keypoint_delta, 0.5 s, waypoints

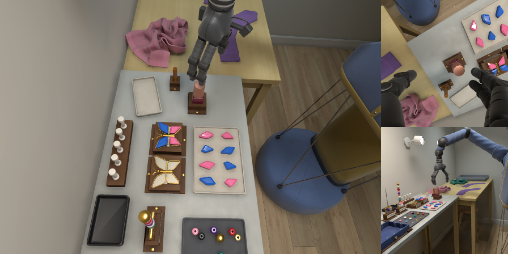R 85 475 487, 0 100 0, -54 0 -84, 120, tips 0 -74 177, 15 68 178, -15 68 178. Camera 637, 5 87 49, 100 -6 0

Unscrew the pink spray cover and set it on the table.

R487511465510500441489500558t500515500i500477500m500477500
